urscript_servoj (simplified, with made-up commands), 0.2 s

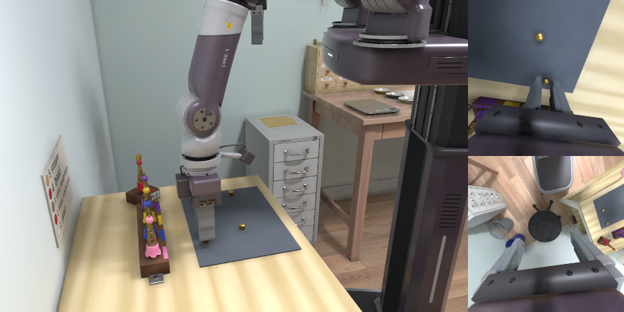R joints -11 7 6 134 0 33 11, 321 -138 331, 0 0 -100, 0 100 0, 94. L joints 27 47 54 61 0 19 -7, 402 363 32, 0 0 -100, -33 94 0, 20. Torso joints 833. Base. Camera 285 980 431, 9 -92 -37, -100 -9 -2
right: servoj([-0.1908, 0.1184, 0.0982, 2.3410, 0.0000, 0.5839, 0.1908])
right: rq_move(0)
left: servoj([0.4715, 0.8120, 0.9390, 1.0696, -0.0039, 0.3245, -0.1274])
left: rq_move(201)
set_torso([0.833])
set_base([0.000, 0.000, 0.0000])

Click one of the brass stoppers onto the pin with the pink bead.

left: servoj([0.4706, 0.8513, 0.9344, 1.0453, -0.0040, 0.3131, -0.1265])
set_base([0.000, 0.000, -0.0001])
